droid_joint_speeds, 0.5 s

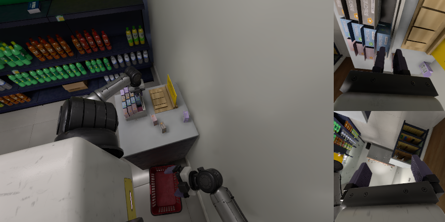R joints 58 12 -101 104 102 -68 64, 209 72 241, -71 19 -68, 18 -88 -44, 94. L joints -39 33 47 100 49 -90 61, 140 642 180, 0 0 -100, 100 1 0, 22. Torso joints 623. Base. Head 74 60. Camera 178 64 895, 13 48 -87, 96 -27 0

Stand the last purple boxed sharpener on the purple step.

[0.00, 0.00, 0.00, 0.00, 0.00, 0.00, 0.00, 0.00, 0.32, 0.11, -0.43, 0.20, -0.13, -0.16, 0.39, 0.77, 0.000, 0.000, 0.000, 0.000, 0.00, 0.00]
